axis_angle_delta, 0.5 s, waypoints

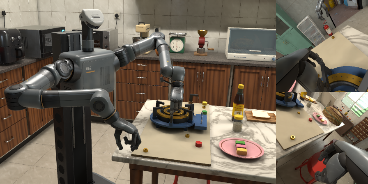R 564 -250 123, 0 0 -100, 71 70 0, 30, tips 17 23 123, 26 70 125, 6 70 124, -13 40 66. L 484 215 119, -1 0 -100, -58 82 0, 32, tips 16 -13 123, 26 -78 125, 6 -45 63, -14 -42 56. Base. Camera 1270 -1042 681, -61 74 -29, 77 64 2

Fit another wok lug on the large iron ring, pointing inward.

right position: 0.0 0.0 0.0; gripper: 3.1; thumb: 0.0 0.0 0.0; index: 0.0 0.0 0.0; ring: 0.0 0.0 0.0
left position: 0.0 0.0 0.0; rotation: -0.77 0.40 0.50 0.1; gripper: 3.6; thumb: 0.0 0.3 0.0; index: 0.0 -0.3 0.0; middle: 0.0 0.0 0.0; ring: 0.0 0.0 0.0
base: 0.0 0.0 0.0
